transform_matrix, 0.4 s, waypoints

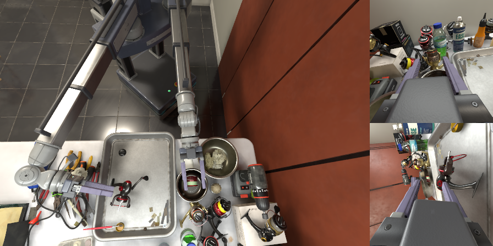R 624 -746 110, 80 49 -34, -39 0 -92, 51. L 832 -528 132, 74 -62 -25, -66 -74 -12, 52. Camera 787 -590 768, -21 31 -93, 73 68 6
right matrix: 0.452 -0.388 0.803 0.624 -0.872 -0.003 0.490 -0.746 -0.187 -0.922 -0.340 0.110; gripper: 0.051
left matrix: 0.115 -0.658 0.744 0.832 -0.250 -0.744 -0.620 -0.528 0.961 -0.115 -0.250 0.132; gripper: 0.052

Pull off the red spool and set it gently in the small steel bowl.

right matrix: 0.469 -0.297 0.832 0.623 -0.862 0.052 0.505 -0.747 -0.194 -0.953 -0.232 0.136
left matrix: 0.101 -0.656 0.748 0.832 -0.242 -0.746 -0.621 -0.528 0.965 -0.118 -0.234 0.137
